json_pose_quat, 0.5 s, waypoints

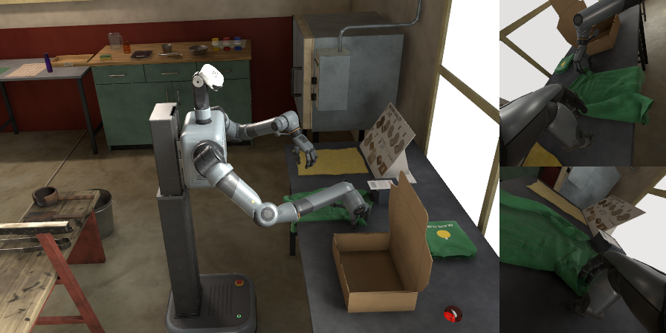R 683 -143 21, 7 12 -99, 48 87 14, 44, tips 17 17 124, 26 77 125, 6 77 125, -15 78 121. L 488 166 144, 0 0 -100, -70 71 0, 37, tips 17 -20 124, 26 -73 125, 6 -73 124, -15 -73 121. Base. Camera 246 -1768 1210, -1 88 -48, 100 -2 -4
{"right": {"position": [0.683, -0.143, 0.021], "rotation": [0.017, 0.251, 0.966, 0.066], "gripper": 0.044, "thumb": [0.017, 0.017, 0.124], "index": [0.026, 0.077, 0.125], "middle": [0.006, 0.077, 0.125], "ring": [-0.015, 0.078, 0.121]}, "left": {"position": [0.488, 0.166, 0.144], "rotation": [0.000, 0.379, -0.925, 0.002], "gripper": 0.037, "thumb": [0.017, -0.020, 0.124], "index": [0.026, -0.073, 0.125], "middle": [0.006, -0.073, 0.124], "ring": [-0.015, -0.073, 0.121]}, "base": [0.000, 0.000, 0.000]}

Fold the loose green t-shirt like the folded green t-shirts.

{"right": {"position": [0.684, -0.142, 0.018], "gripper": 0.033, "thumb": [0.017, 0.021, 0.124], "index": [0.025, 0.071, 0.125], "middle": [0.006, 0.071, 0.125], "ring": [-0.015, 0.072, 0.121]}, "left": {"index": [0.026, -0.074, 0.125]}}
